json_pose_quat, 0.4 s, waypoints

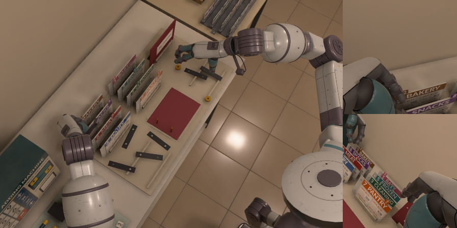R 735 -194 234, 20 4 -98, 87 45 20, 119, tips 21 -14 152, 30 130 154, 6 130 154. L 891 253 161, -1 -46 -89, -99 -14 9, 16, tips 21 -40 153, 30 -76 155, 6 -76 155. Base. Camera 413 494 1386, 20 -37 -91, -76 -64 9
{"right": {"position": [0.735, -0.194, 0.234], "rotation": [0.078, 0.519, 0.849, 0.069], "gripper": 0.119, "thumb": [0.021, -0.014, 0.152], "index": [0.030, 0.130, 0.154], "middle": [0.006, 0.130, 0.154]}, "left": {"position": [0.891, 0.253, 0.161], "rotation": [0.184, 0.742, -0.628, 0.148], "gripper": 0.016, "thumb": [0.021, -0.040, 0.153], "index": [0.030, -0.076, 0.155], "middle": [0.006, -0.076, 0.155]}, "base": [0.000, 0.000, 0.000]}

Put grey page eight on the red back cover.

{"right": {"position": [0.694, -0.199, 0.226], "rotation": [-0.003, 0.586, 0.811, 0.000], "middle": [0.006, 0.130, 0.155]}, "left": {"thumb": [0.021, -0.039, 0.153]}}
